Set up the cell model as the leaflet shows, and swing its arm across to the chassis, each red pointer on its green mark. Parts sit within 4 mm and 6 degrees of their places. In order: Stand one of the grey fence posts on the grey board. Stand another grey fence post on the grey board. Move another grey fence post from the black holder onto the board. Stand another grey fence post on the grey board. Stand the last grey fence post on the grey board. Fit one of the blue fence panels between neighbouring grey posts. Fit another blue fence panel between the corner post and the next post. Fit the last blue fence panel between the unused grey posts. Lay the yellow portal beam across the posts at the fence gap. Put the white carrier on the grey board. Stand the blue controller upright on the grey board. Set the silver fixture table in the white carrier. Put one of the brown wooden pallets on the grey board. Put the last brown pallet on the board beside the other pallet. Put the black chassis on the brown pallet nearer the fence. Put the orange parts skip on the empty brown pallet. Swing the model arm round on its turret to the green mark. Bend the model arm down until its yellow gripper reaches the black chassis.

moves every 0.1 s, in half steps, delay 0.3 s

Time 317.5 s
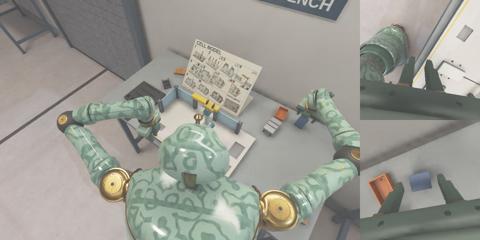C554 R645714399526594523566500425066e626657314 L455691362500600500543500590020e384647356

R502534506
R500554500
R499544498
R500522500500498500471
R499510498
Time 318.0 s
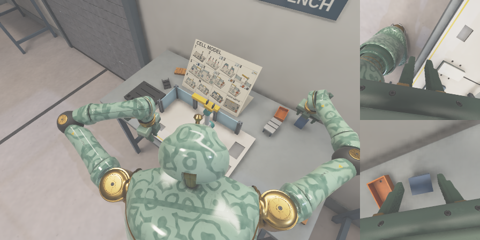C554 R646718400526594523566500425066e625659315 L455691362500600500543500590020e384647356

hold
R500502500
hold
hold
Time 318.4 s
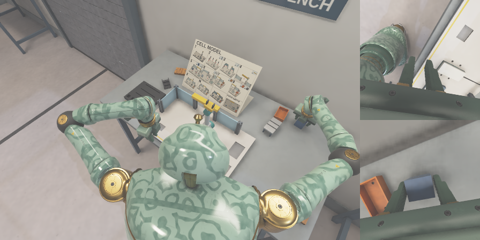C554 R646725400526594523567500426044e625662315 L455691362500600500543500590020e384647356

R502502499500500500504
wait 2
R500464500
R500430500
R499422498
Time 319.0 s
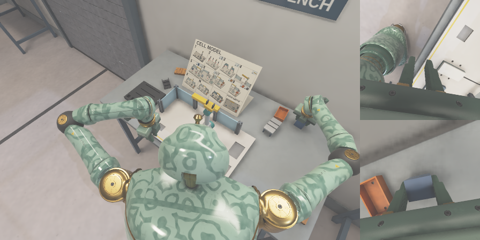C554 R646725400526594523567500426044e625662315 L455691362500600500543500590020e384647356

R499434498
R500462500
hold
hold
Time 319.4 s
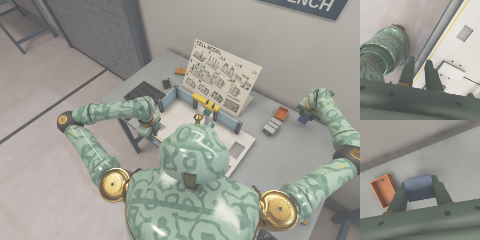C554 R646712400526594524567500426044e625657314 L455691362500600500543500590020e384647356

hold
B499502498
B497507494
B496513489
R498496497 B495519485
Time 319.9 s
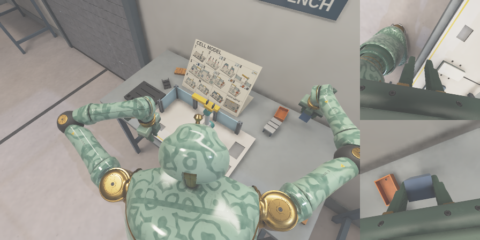C554 R646709400526594523567500426044e625655314 L455691362500600500543500590020e384647356

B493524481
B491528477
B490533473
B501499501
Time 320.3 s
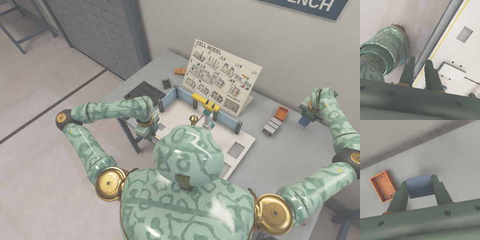C554 R645709394526594522565500424042e621655309 L453691362500600500546500589020e381647358

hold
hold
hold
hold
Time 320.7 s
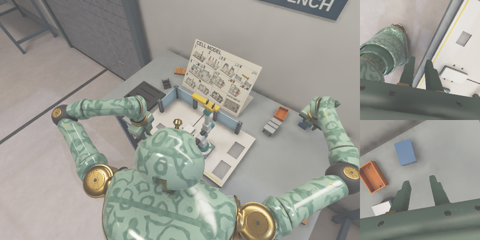C554 R640706383529593521560500420038e615655300 L446691363501600501551499586020e378647364

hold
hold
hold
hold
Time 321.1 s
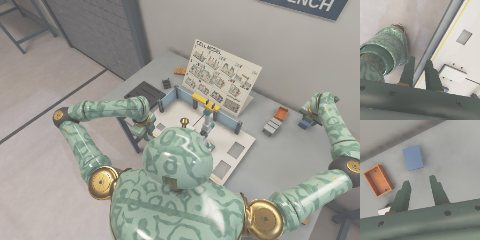C554 R642708388527594522562500422038e617655304 L449691362500600501549499587020e378647361

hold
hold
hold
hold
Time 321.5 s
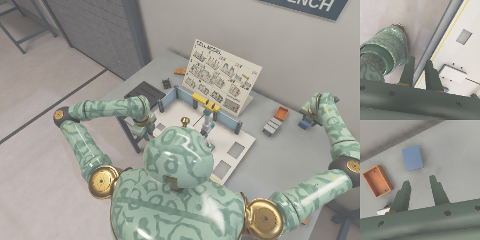C554 R643709388527594522562500422038e617655304 L449691363500600500549500587020e378647361

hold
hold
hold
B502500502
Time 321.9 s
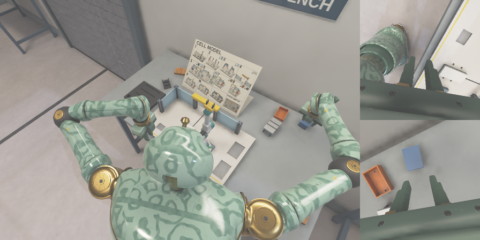C554 R643709388527594522562500422038e617655304 L450691363500600500549500587020e378647361

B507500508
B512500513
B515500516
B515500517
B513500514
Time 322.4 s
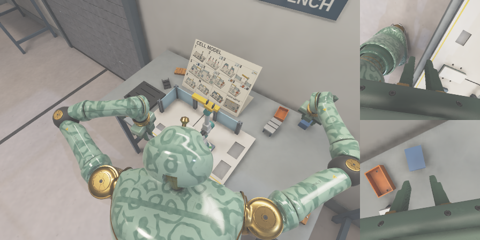C554 R642709391527594522563500422038e616655307 L449691363500600501548500588020e377647362

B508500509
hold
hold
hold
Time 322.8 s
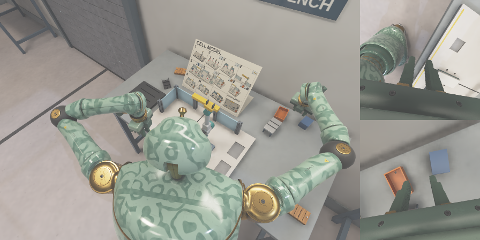C554 R637709405526594523567500425038e616655320 L445691369500600500544500590020e374647363

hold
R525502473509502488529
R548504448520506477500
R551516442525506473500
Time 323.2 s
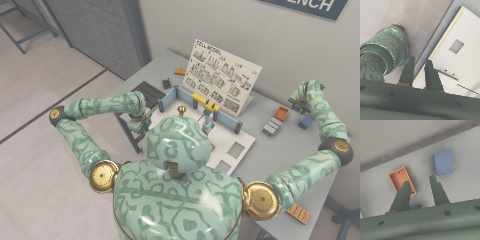C554 R636709407526594523567500426038e615655321 L445691369500600500543500590020e374647363

R543530454522504476500
R524534476512504486500
R507530492
R499518498502500499500
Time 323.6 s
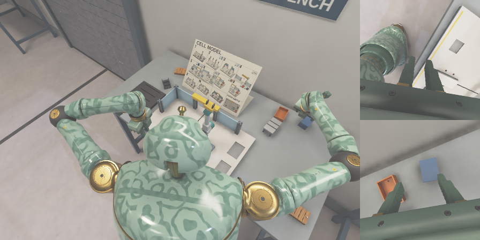C554 R644711398539586533565500424067e621658307 L445691369500600500543500590020e374647363

R499504498
hold
hold
R513520510
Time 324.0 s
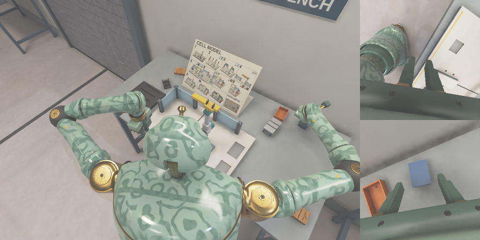C554 R647717396546581537563500423067e622661303 L445691369500600500543500590020e374647363

R524540522501498502500
R528548526503496500500
R528544524
R518530514
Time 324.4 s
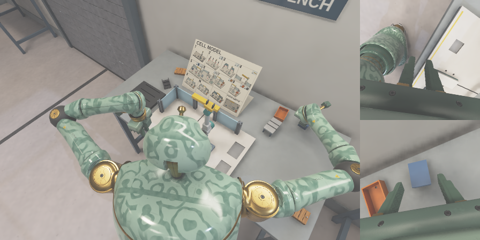C554 R649719396546581538563500423067e622661304 L445691369500600500543500590020e374647363

R504516505503500500471
R500508500
R499506498500500500500
hold
